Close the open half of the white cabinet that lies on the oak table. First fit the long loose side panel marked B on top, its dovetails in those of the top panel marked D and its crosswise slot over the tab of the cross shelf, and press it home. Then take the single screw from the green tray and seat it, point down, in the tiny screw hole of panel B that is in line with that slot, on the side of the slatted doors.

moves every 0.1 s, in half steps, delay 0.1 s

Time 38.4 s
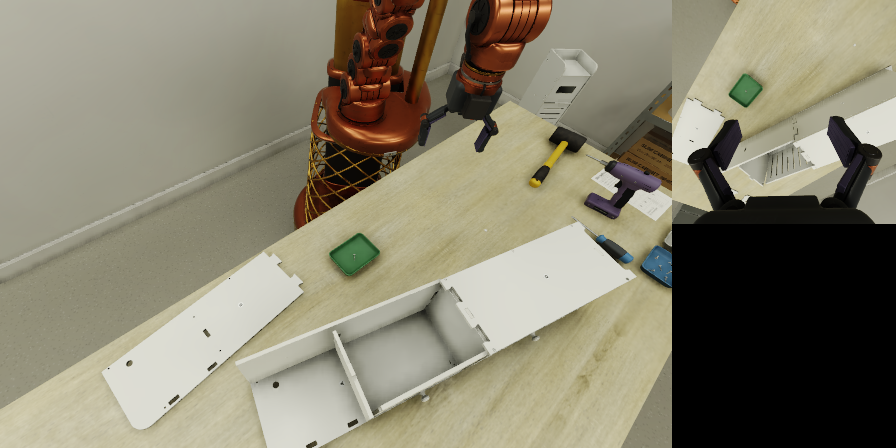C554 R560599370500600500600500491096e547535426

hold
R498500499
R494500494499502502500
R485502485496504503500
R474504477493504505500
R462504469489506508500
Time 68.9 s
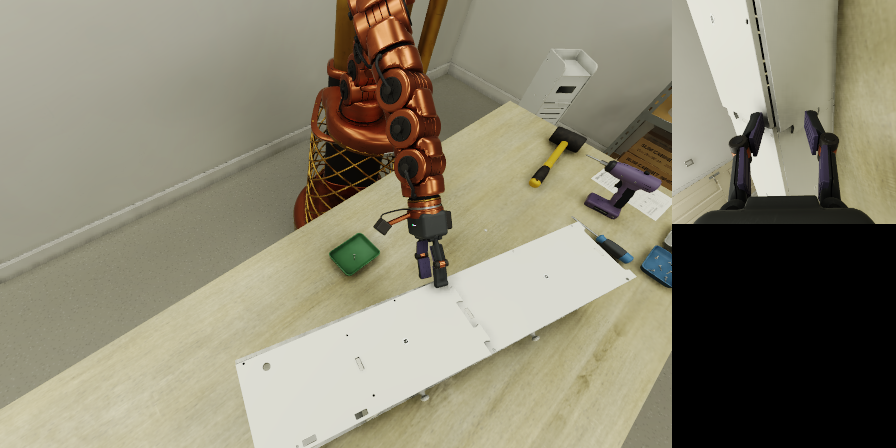C554 R557644323520569431481572567049e525567413

hold
R502502496
R504502493
R505502491
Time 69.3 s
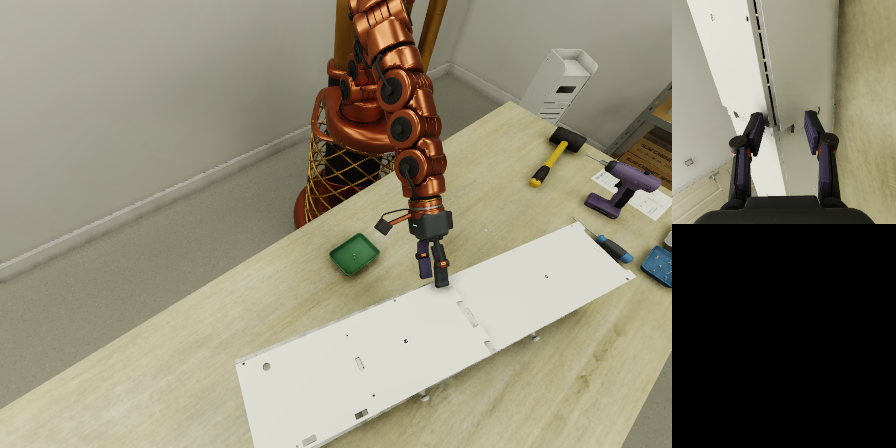C554 R557644323520569431480572566048e526567413

R506502489
R504502488
R504502488
R504502493
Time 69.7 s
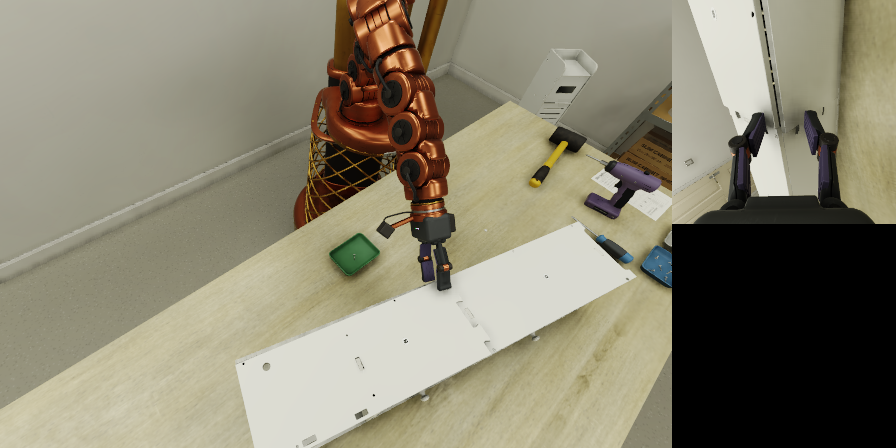C554 R558644321520569431481572566048e526568412

R503502499
hold
R501504503
R501502503
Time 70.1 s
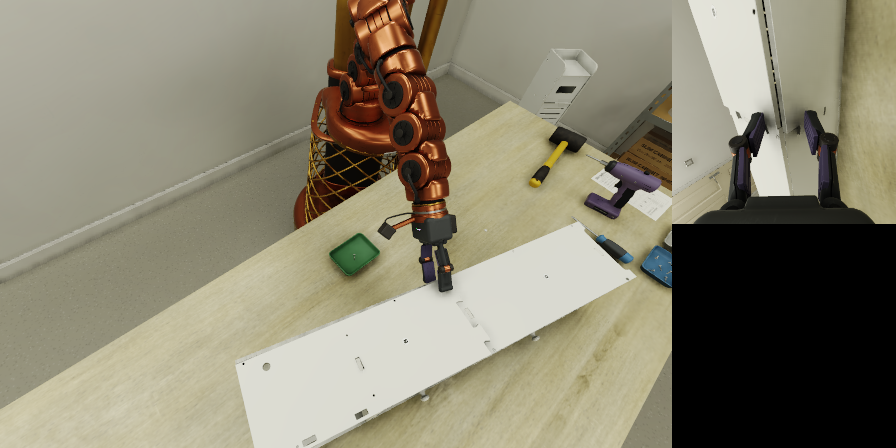C554 R559644321520569431481572566048e526568412

R501502503
hold
hold
hold
R498502504
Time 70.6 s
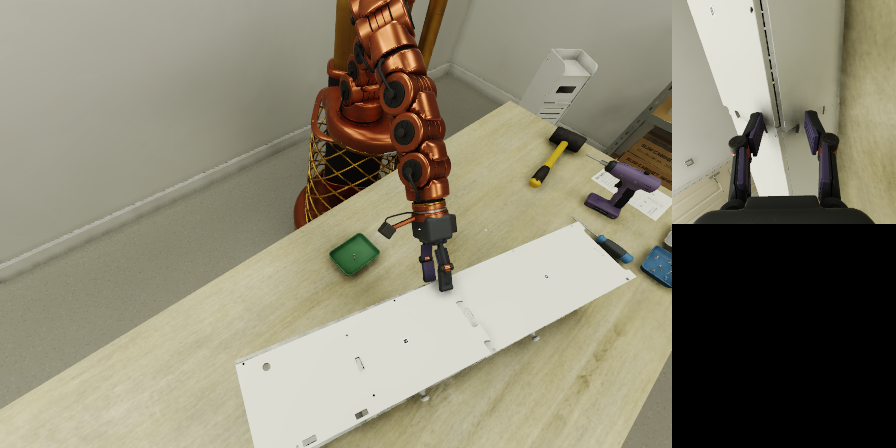C554 R559645321520569431481572566049e527568412

R499502506
R499502506
R499502506
R499500506
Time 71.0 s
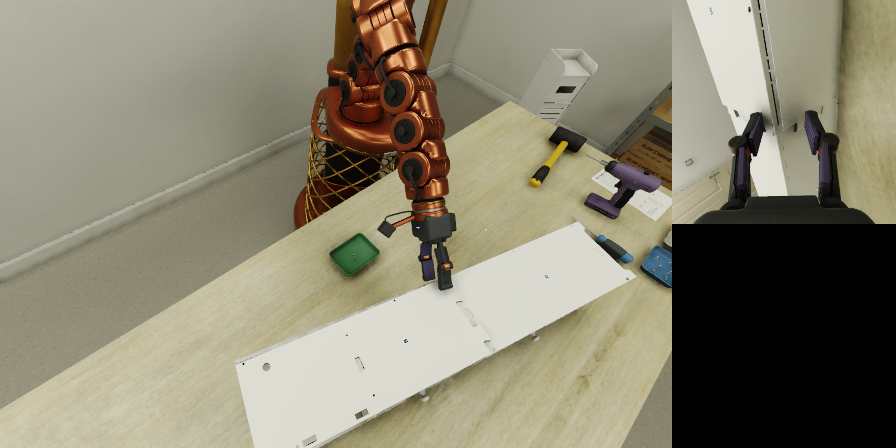C554 R559645322520569431481572566049e527567412

R499500506
R500500504
R500498504
R500498504
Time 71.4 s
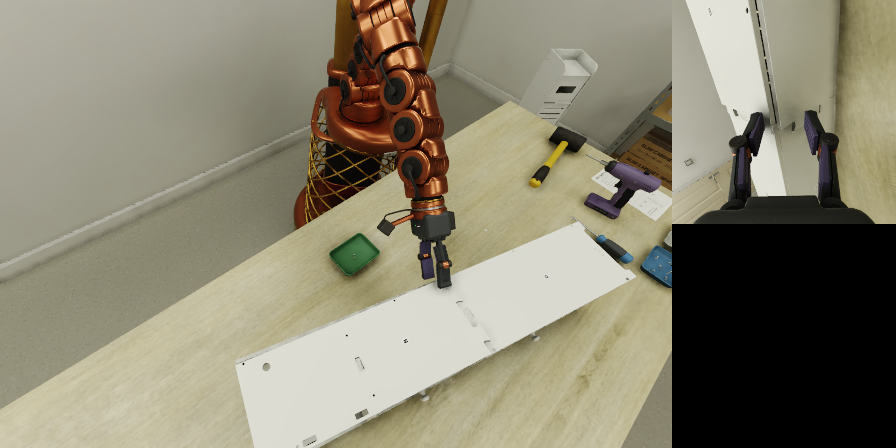C554 R559645323520569431481572567048e527567413

hold
hold
hold
R500490500
R500480500500500500460
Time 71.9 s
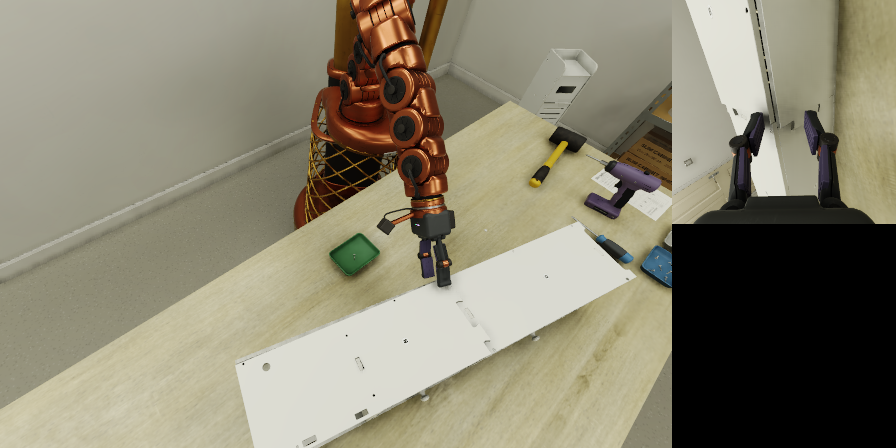C554 R559644324520569431480572567048e527566413

R500466500500500500460
R498456495500502500460
R497452476502502501460
R496460457506500501500e514504482
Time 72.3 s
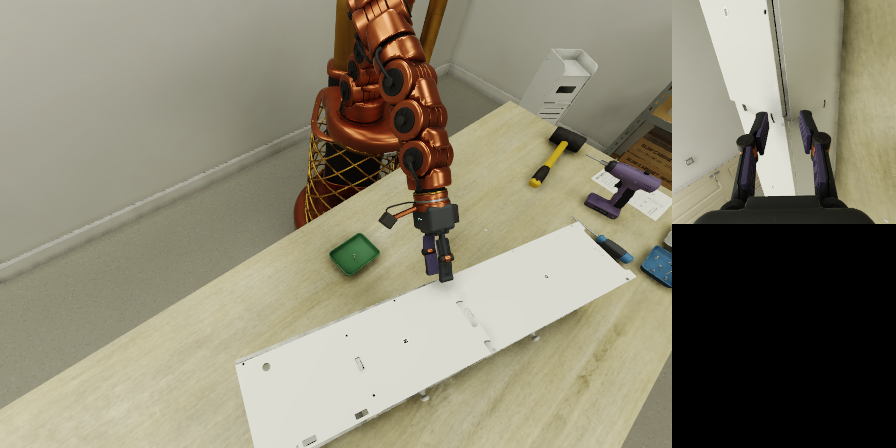C554 R559638324520570431481572567033e525565415

R495476445508502502500
R496482439507502504500
R495488436507502504500e560516450
R500494432506502506500e568512441
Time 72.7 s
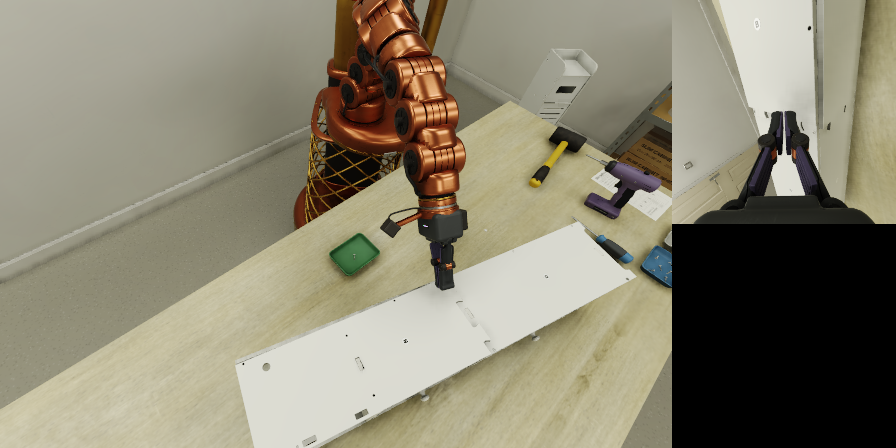C554 R557632314520573435480568571000e529568410

R507502431e562520438
R513510437503502504500e554532440
R515518442e543538448
R518532453
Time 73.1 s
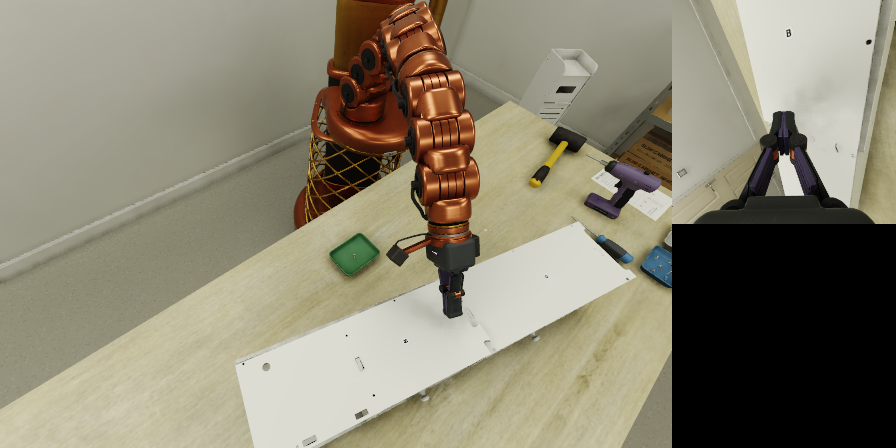C554 R558632300519577438479564574000e542573398

R512530473
R507522490
R503512499
R504508502
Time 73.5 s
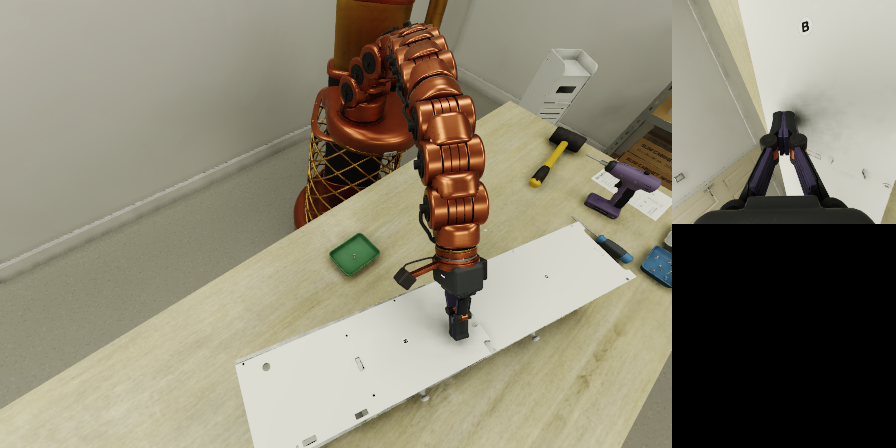C554 R561637294518577439479564574000e547580392

R504506505
R506508506
hold
hold
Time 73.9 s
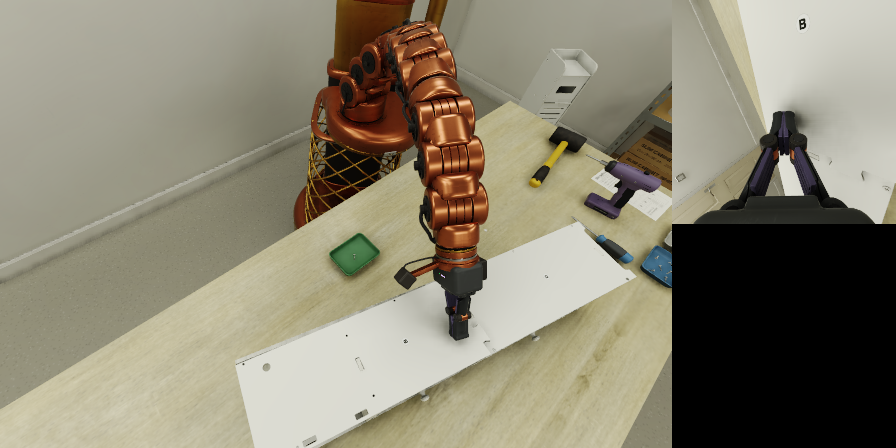C554 R562638294518576438479565573000e546579392

R504506502
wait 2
R501502503
R497498505
R489494512
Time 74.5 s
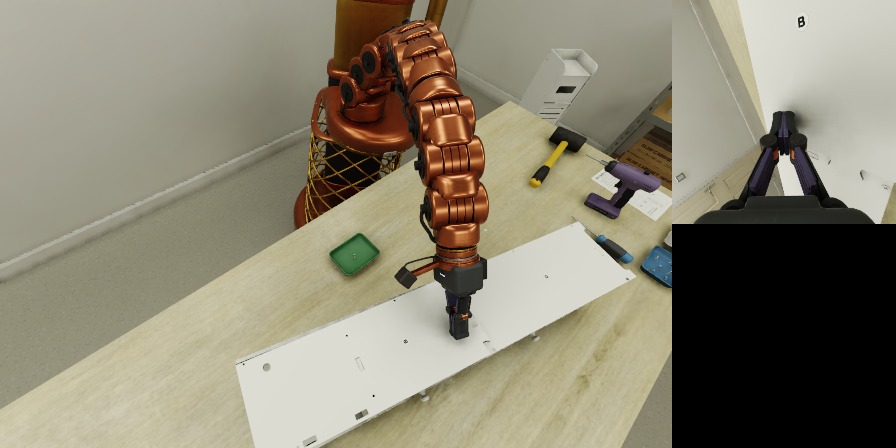C554 R562638295518576438479565573000e546579393

R484492517
R486498518
R491508513
R496514507
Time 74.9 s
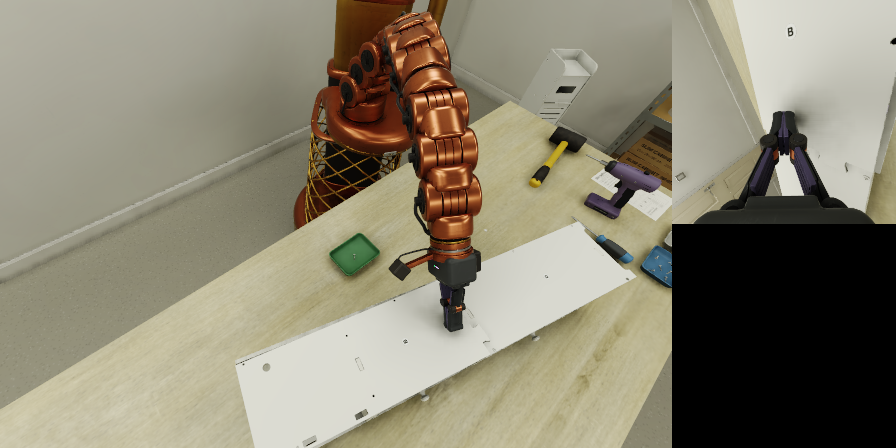C554 R559637298518576438479565573000e543576395

R499512502
R499516502
R501520503
R501522503
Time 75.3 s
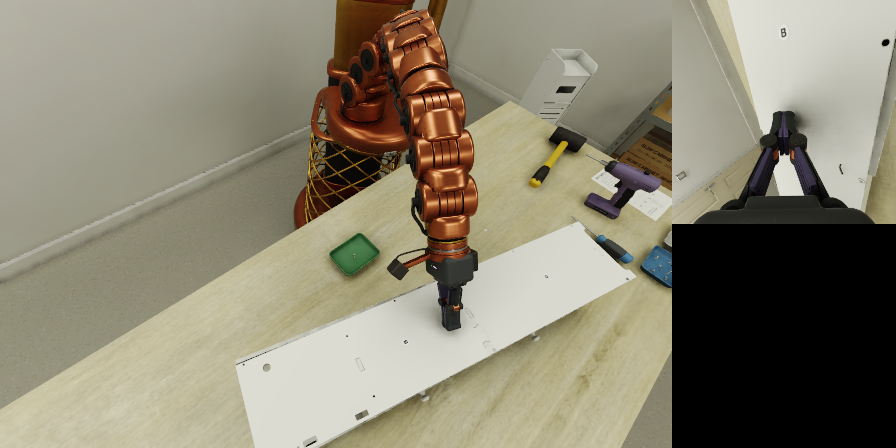C554 R559638298518576437480566573000e542576396

R501522503
hold
hold
hold
R501504503
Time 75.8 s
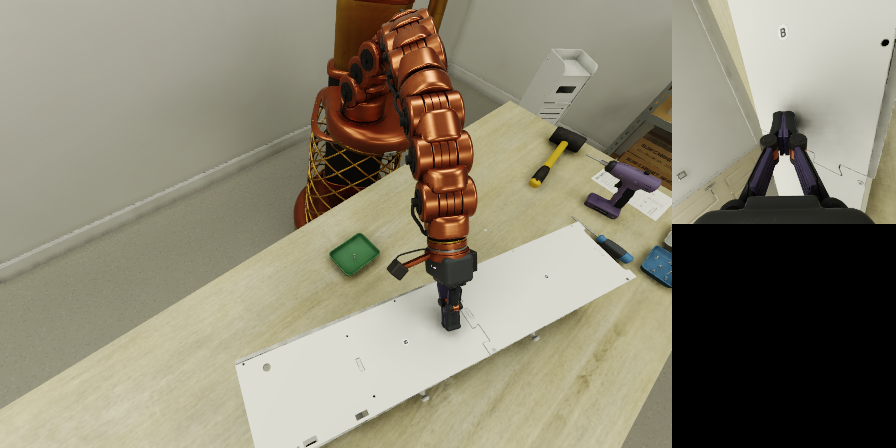C554 R559639298518575437479566572000e542576396

R501486503
R499468502
R498458499
R499472497
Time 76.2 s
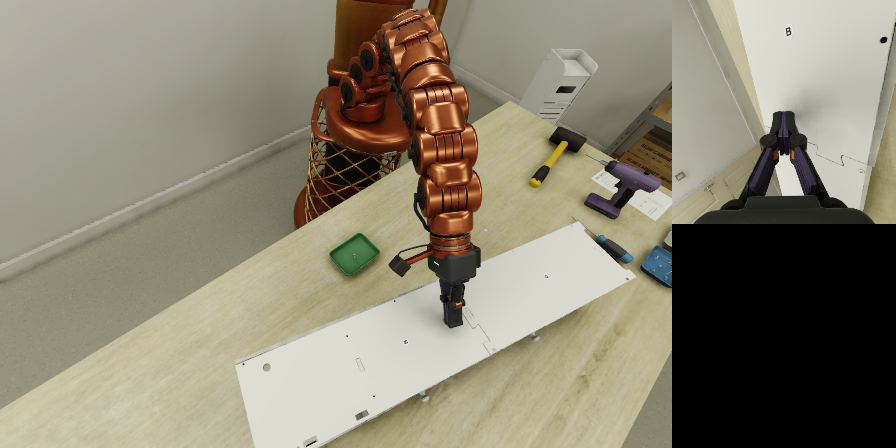C554 R559635299518576438479565574000e542574396

hold
hold
hold
hold
R485502494
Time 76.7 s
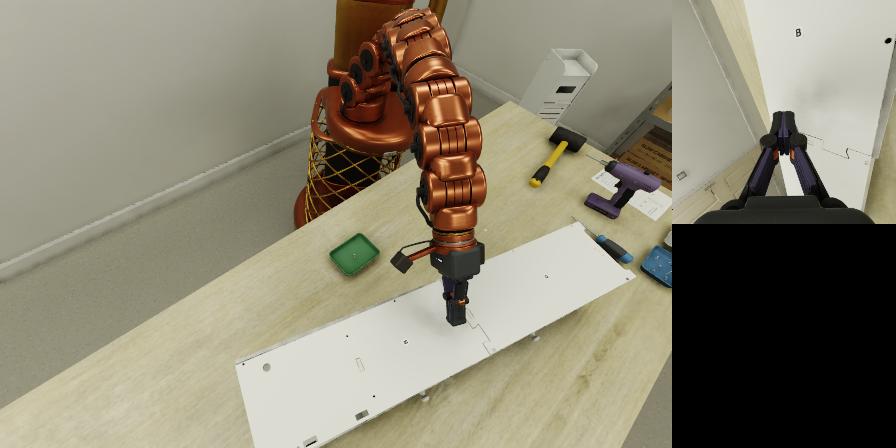C554 R559633298518576438479564574000e543573396

R466502487
R441504478
R423502471
R414504466
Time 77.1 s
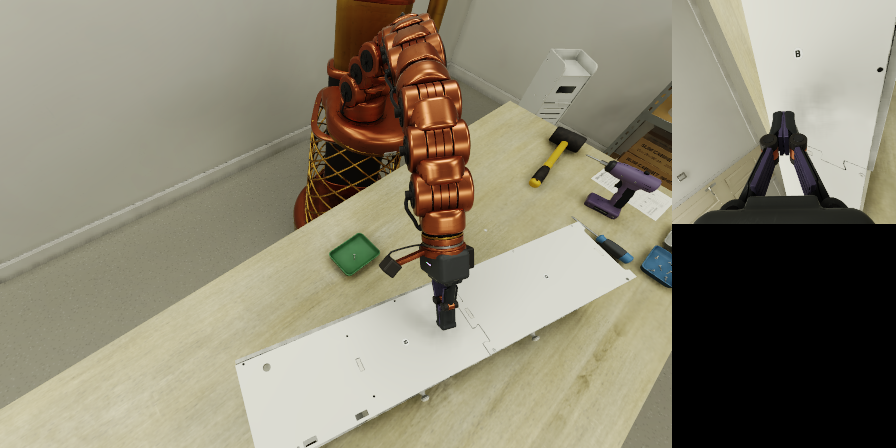C554 R553633296518577438479564574000e540575394

R412504465
R416508467e467558460
R420506467
R437514474
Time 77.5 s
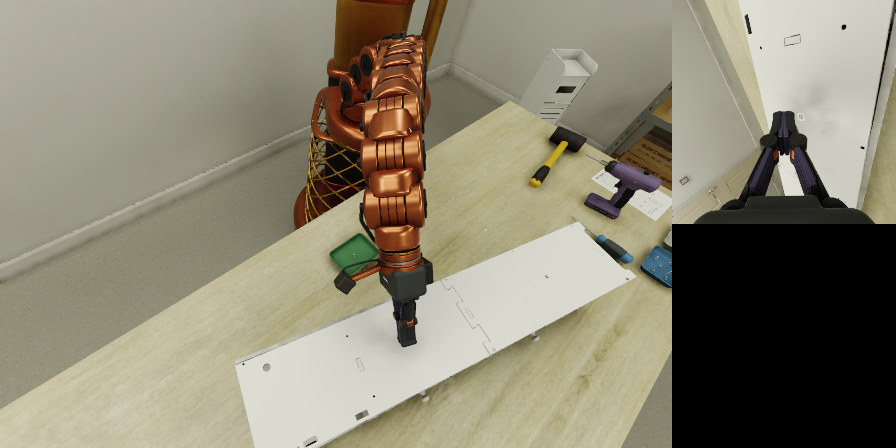C554 R535634289518577439479564574000e532585387

R452520479
R472520485
R484520492
R496516498
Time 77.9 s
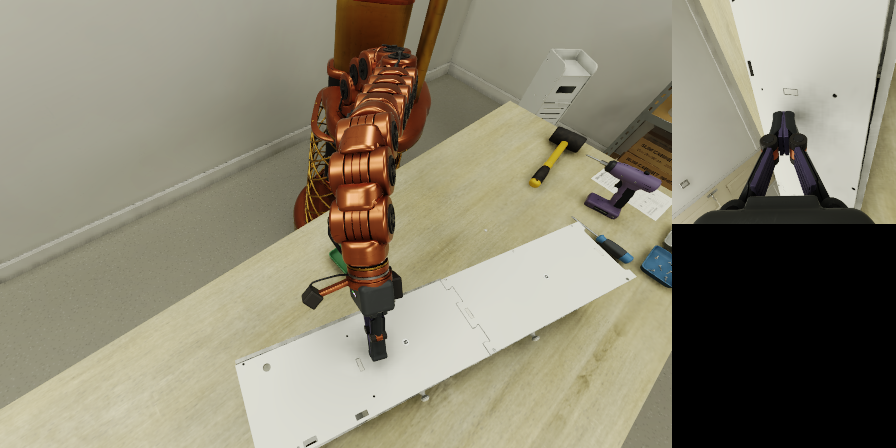C554 R524637284518577438479564574000e526594381

R503510499
R504508497
R506510497
R507510495
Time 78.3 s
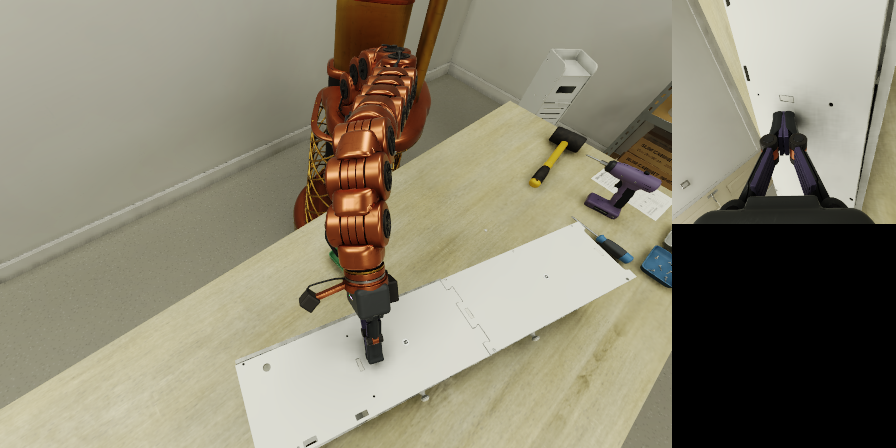C554 R524639284518576438479565573000e525594381

R508510493
hold
hold
hold
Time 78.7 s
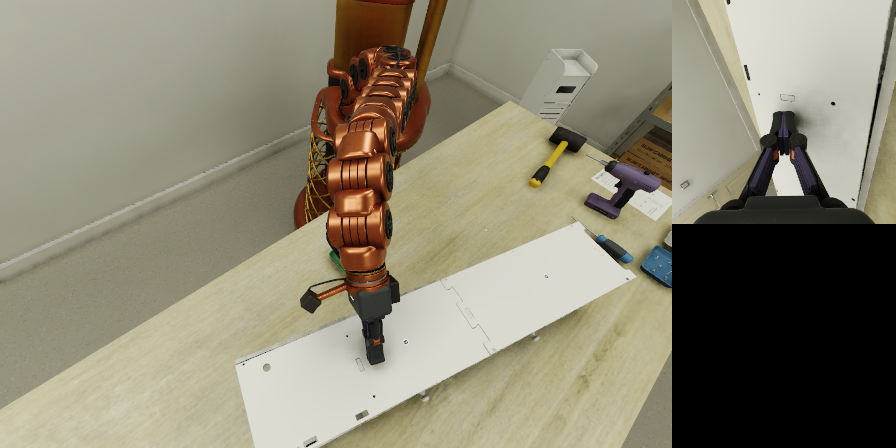C554 R524639284518576438479565574000e526595381

R505498496
R500488496500500500500
R476478490494504499500
R444476486488510498500
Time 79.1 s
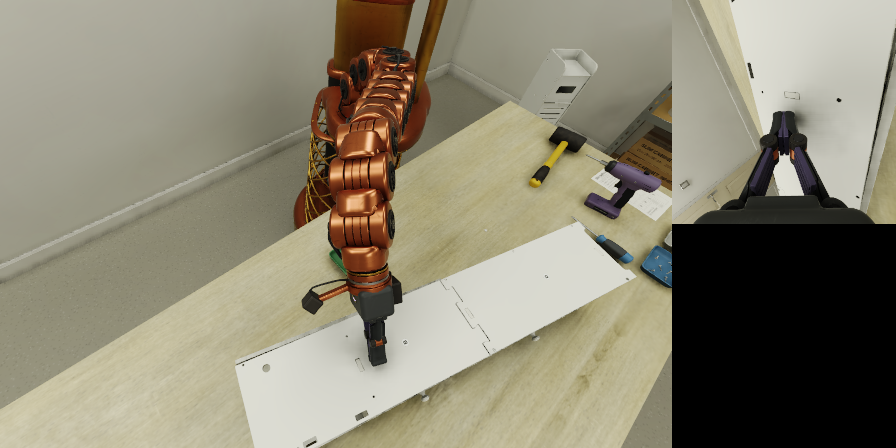C554 R524637283517576438479565573000e526595380

R415486480481514497500
R401494477478516495500e451518511
R395502476478518495500
R395500476477518497500
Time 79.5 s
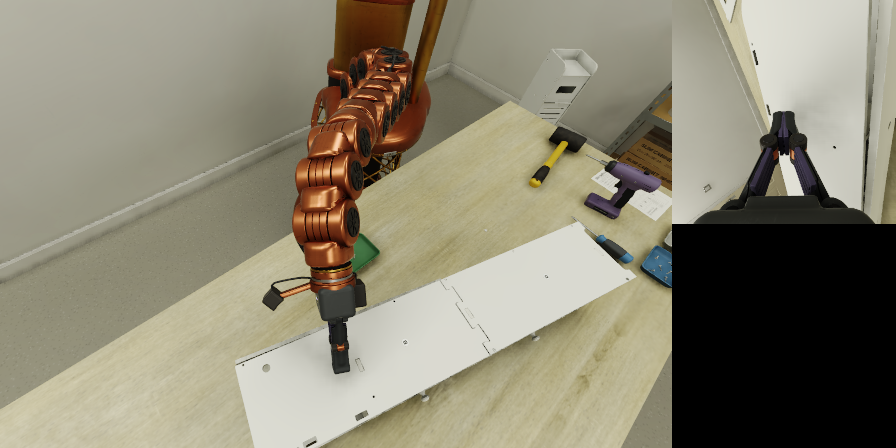C554 R507635279513567427488574566000e518597381

R415508480481514497500
R439514483485510499500
R465520488
R481520492
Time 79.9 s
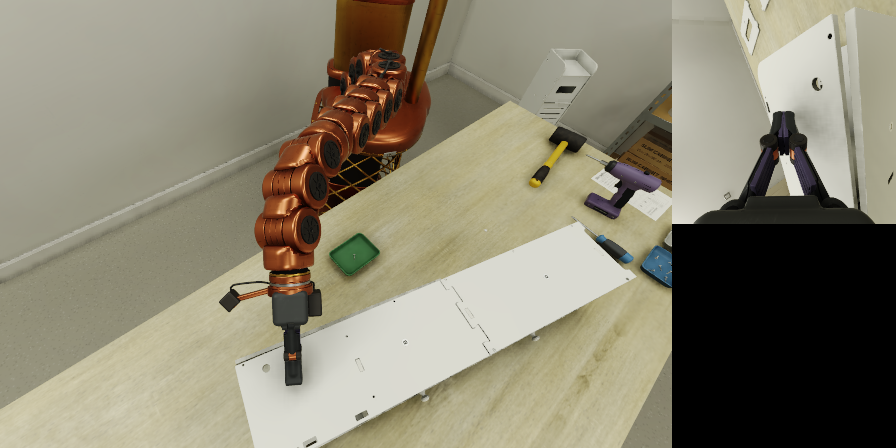C554 R491637275507558419495581558000e509603382

R493514496
R501508498
R502504501
hold
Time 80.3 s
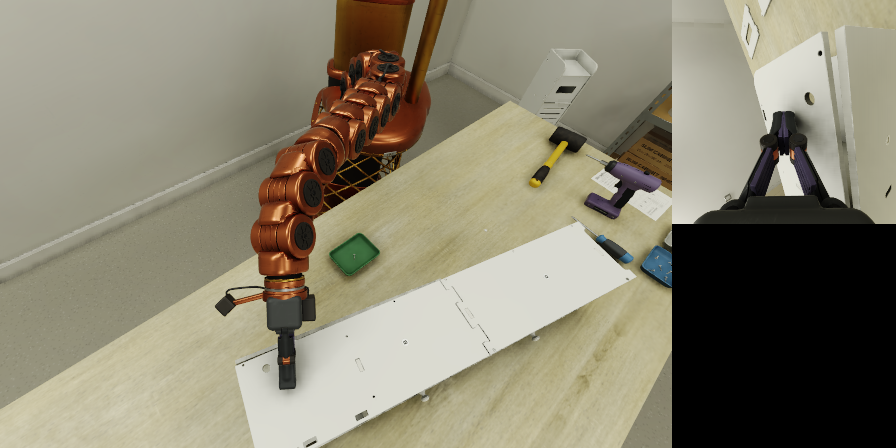C554 R489639274507557418495582557000e507606381

hold
R501498498
R503490499
R513478505
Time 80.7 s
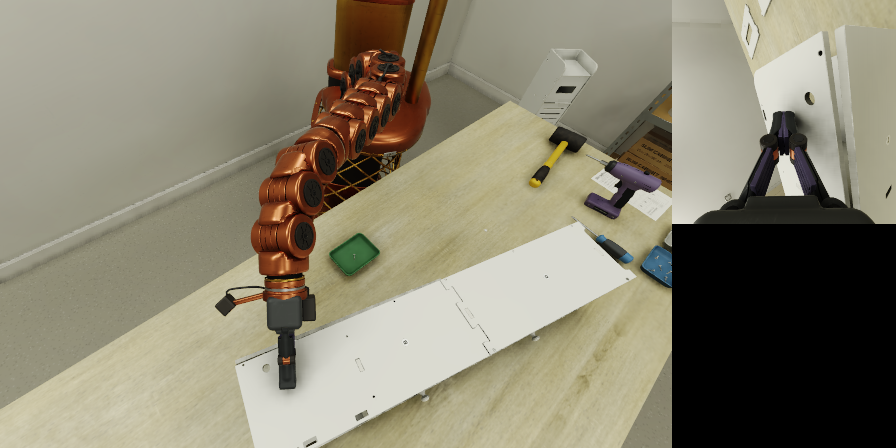C554 R489639274507557418495582557000e507606381

R529470513503498499500
R555476520506496501500
R572486527510494503500
R590492534511492501500
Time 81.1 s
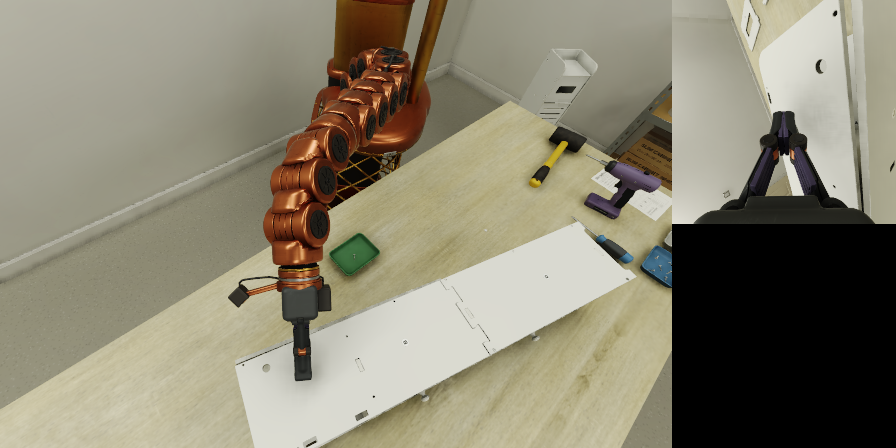C554 R497634277508559420494580559000e512600383

R598496538512492502500
R604498539514490503500
R603502541514490503500
R599498539512492502500e553464524
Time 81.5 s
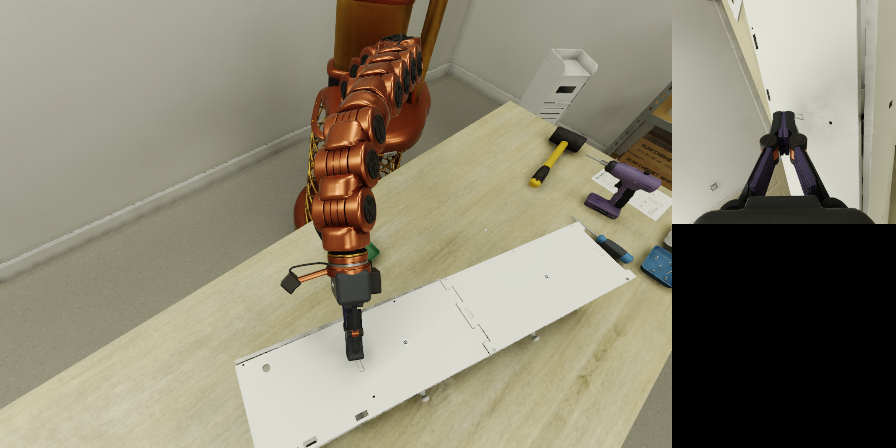C554 R517633285512565425488576564000e523589389

R602500538515492501500e556472523
R599498539514492503500e553472519
R598498538512490502500e550476517
R596498537512492502500
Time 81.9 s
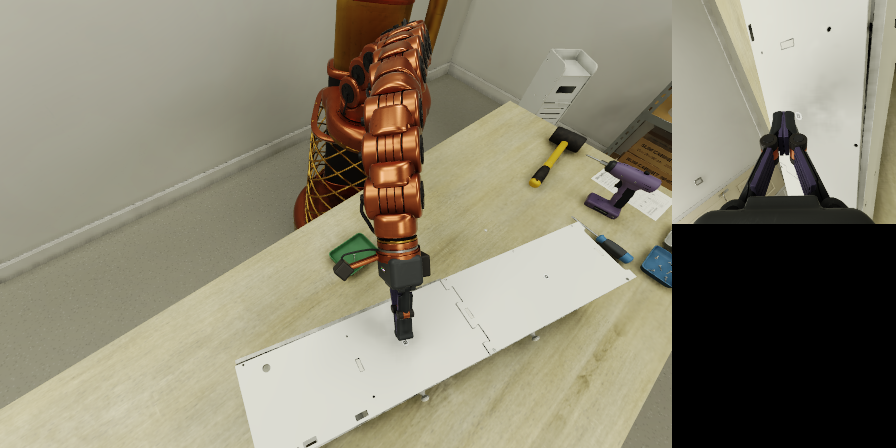C554 R538633293515572432483570570000e534582395

R584500533512492502500
R562502524
R537502515506496501500
R519500508
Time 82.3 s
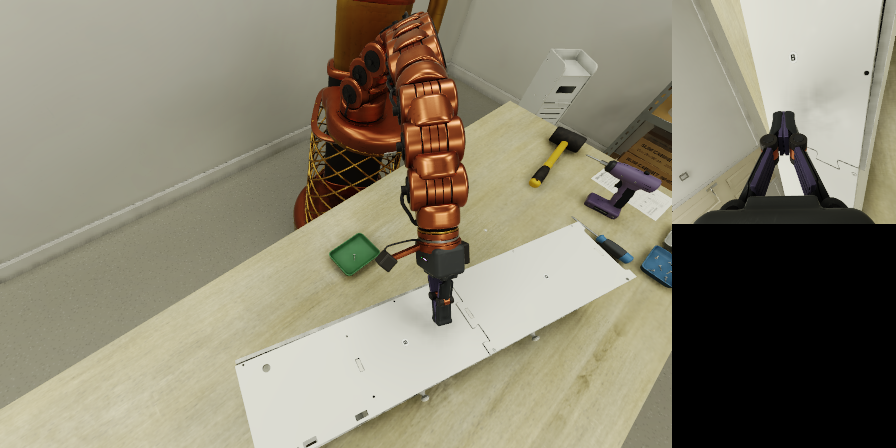C554 R554633299517576437479565573000e542577398

hold
hold
hold
hold
R503506499
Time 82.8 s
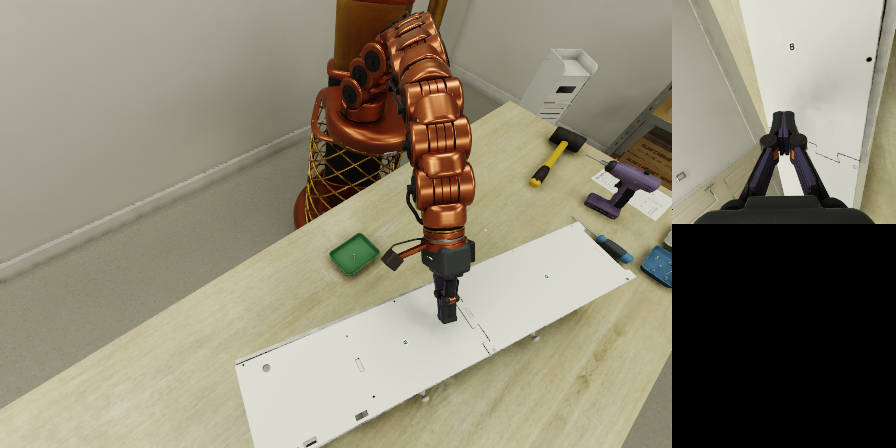C554 R556633299518577438479564574000e543577398

R509516496
R513524493
R512528495
R508524497
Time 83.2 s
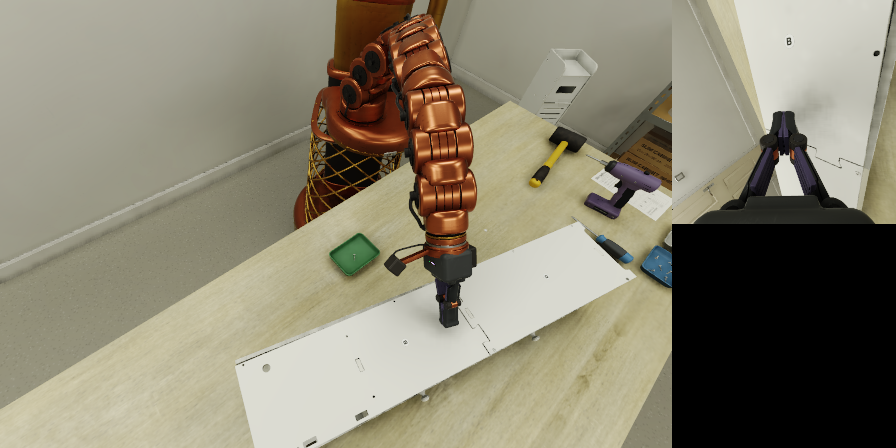C554 R557636299518577438479564574000e545578397

R506518501
R504514502
R504514502
R504518502
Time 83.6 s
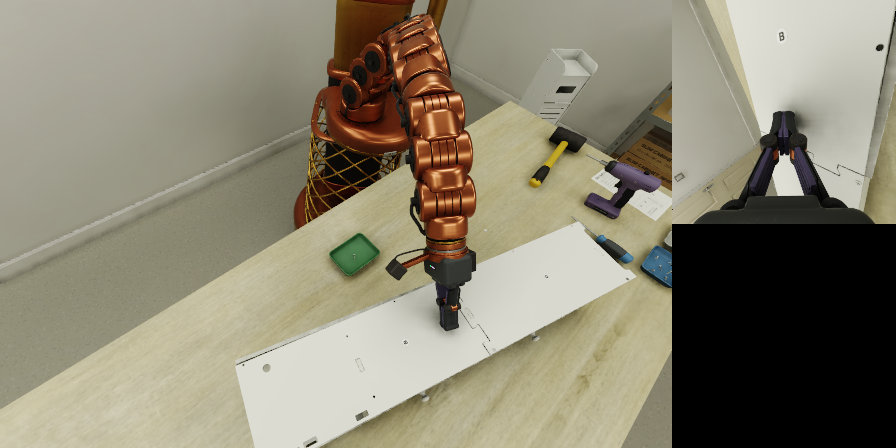C554 R558639298518576437479565573000e545580397

R505520503
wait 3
R504516502
R501514503
R500510504
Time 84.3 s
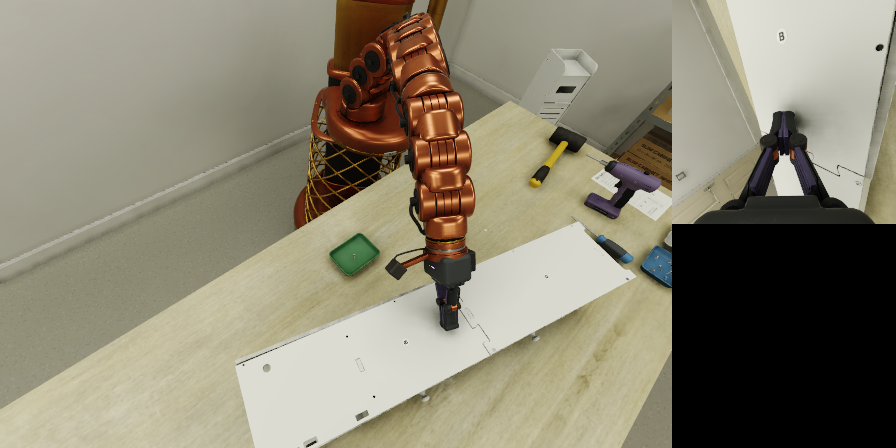C554 R558639299518576437479566573000e544580397

R498508508
R497506510
R496502512
R497490510e501494507
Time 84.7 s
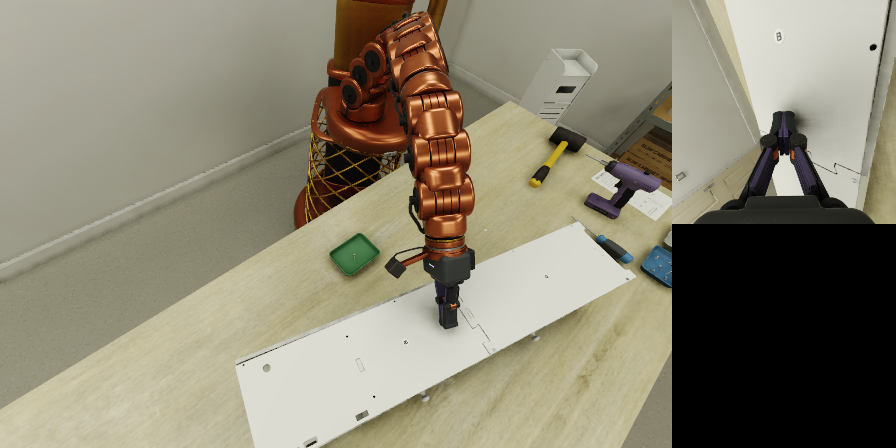C554 R558639299518576437479565573000e544579398

R498474508e506490510
R500466504
R499472502
R500482500
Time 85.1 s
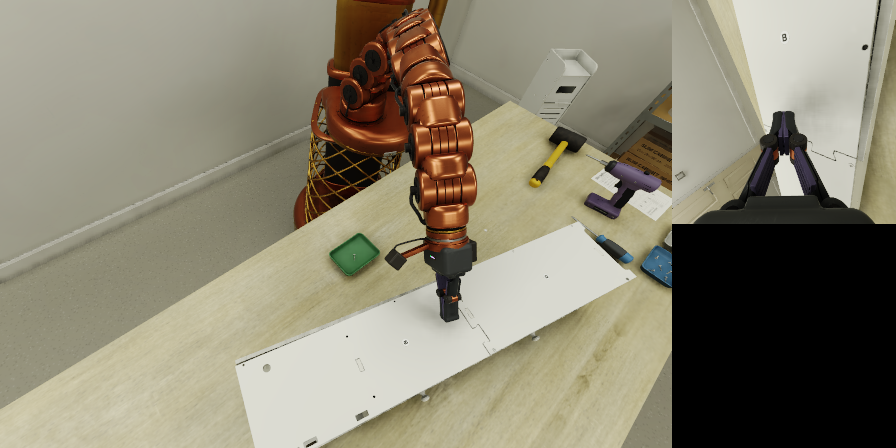C554 R557634301518576438479564574000e544577399

hold
hold
hold
R495498504
R493494510501502498520
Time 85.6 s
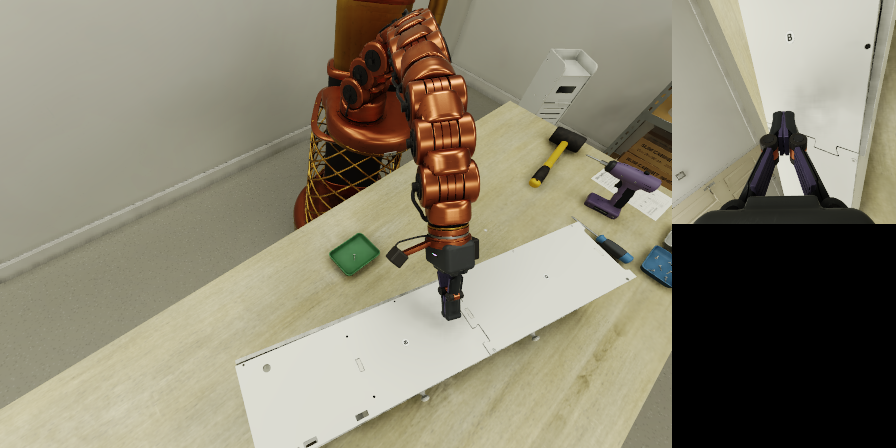C554 R558633301518577438479564574000e544576399

R488490519504510497500
R484492526507518495500
R479492536511528492500
R473494542513538489500
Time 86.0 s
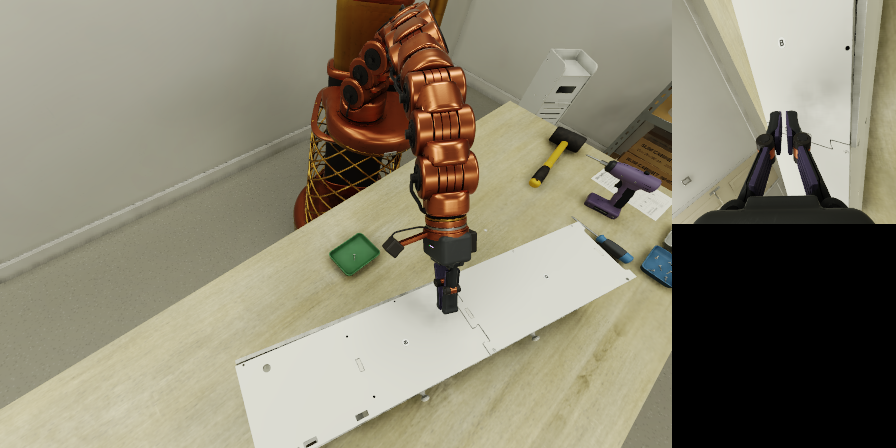C554 R555631304515577439485563576009e542573402

R474492545515544488500e493474526
R472498544518550487500
R469496545519552485500e500476513
R469498545519554485500e504480509
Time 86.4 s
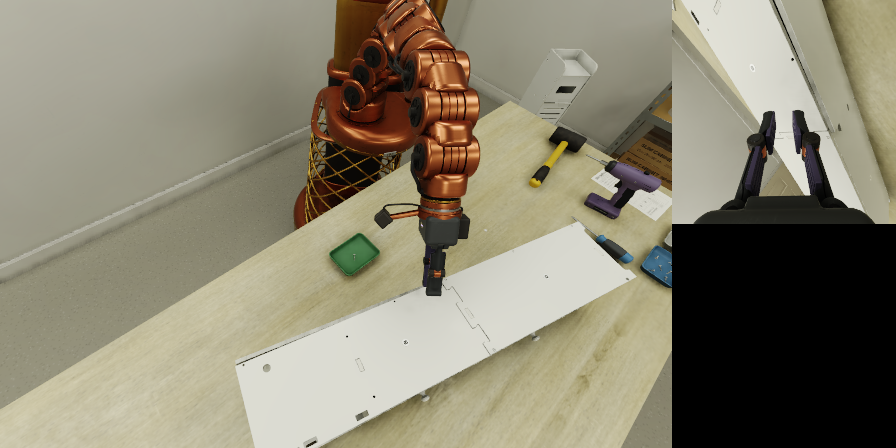C554 R550629313504582444515555582020e540569408

R469498545519554485500
R471496546519554485500
R470498548521554486500
R470500548521554486500
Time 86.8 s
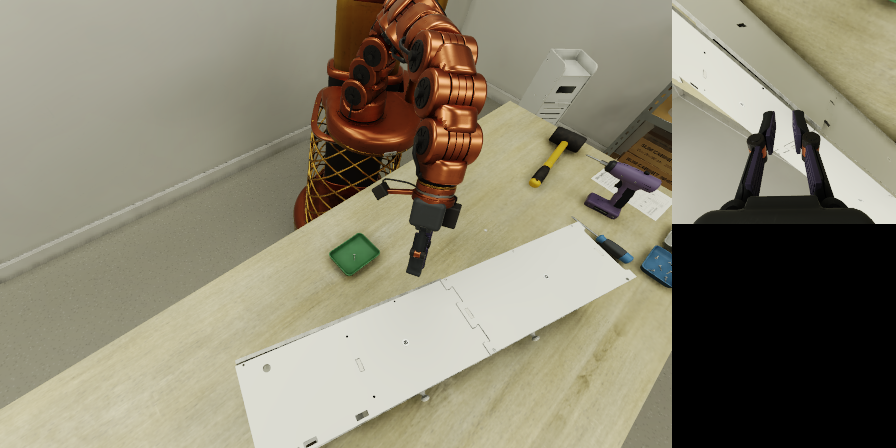C554 R544629323494589455551542575020e541566410

R472508549519554485500e509498496
R468514551519554485500e494496499
R467526555519552485500e474496498
R466536559519552485500e459496496
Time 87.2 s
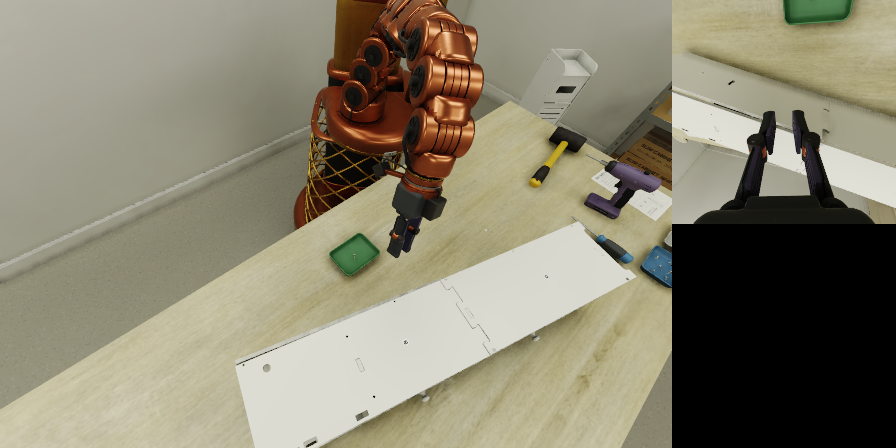C554 R537630333490595470580526554020e541565411

R464544560519552485500e448498500
R465548563519552485500e443500501
R463552562519552485500e444510502
R465554558519550485500e446514499
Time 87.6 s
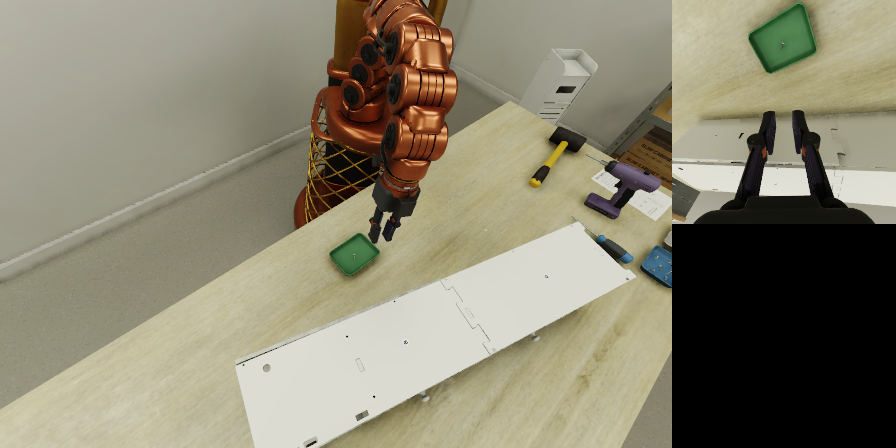C554 R530639345492598485596512523020e530564412

R469560549516542486500e448520500
R476564542513534489500
R483562527509524491500
R492558516506514494500
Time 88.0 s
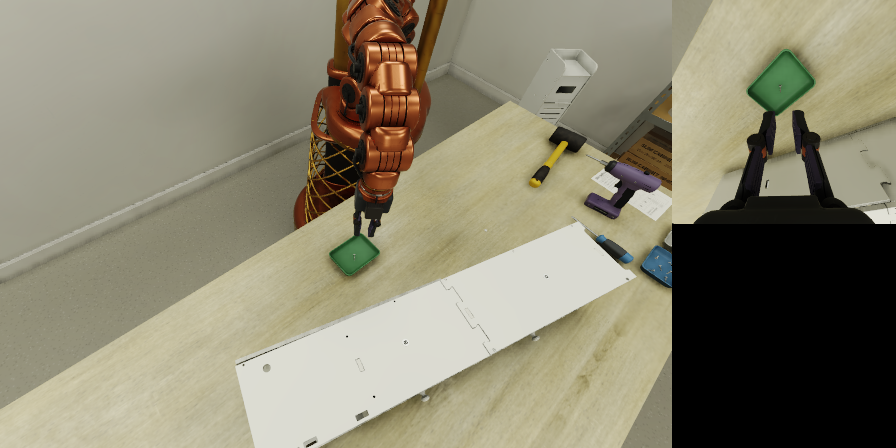C554 R524651355498600497600502494020e519568413

R496544507
R498528504
R499514502
Re499484488
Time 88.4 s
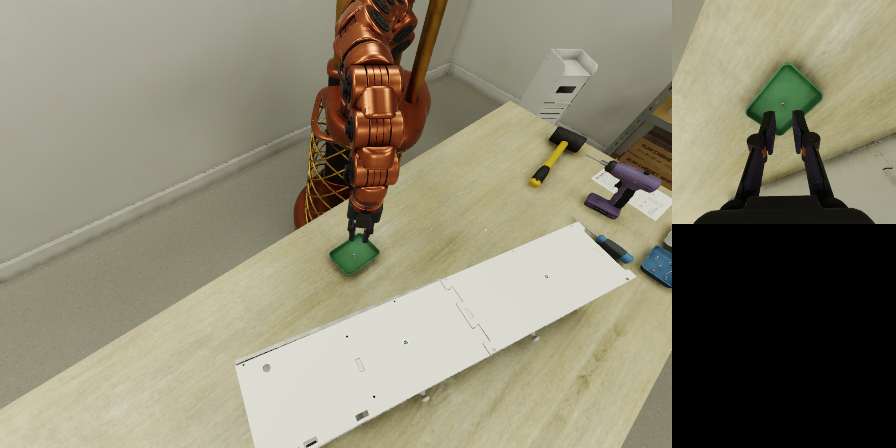C554 R523661358500600500599500488020e516573412

R500500500e499482488
Re499482488
Re501480489
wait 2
R500508500500498500500
R498520499500496500500
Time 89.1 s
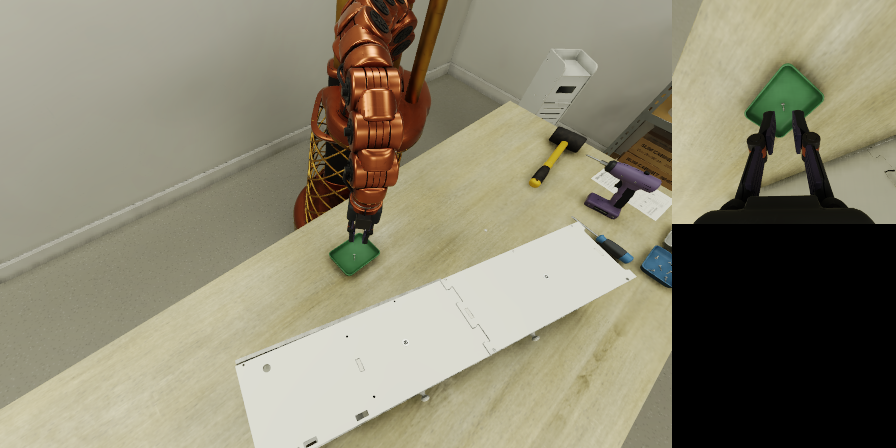C554 R523662358500600500599500488020e516574411

R498536499500494500500
R497548501500492500500
R497552501500492500500
R497546501500492500500
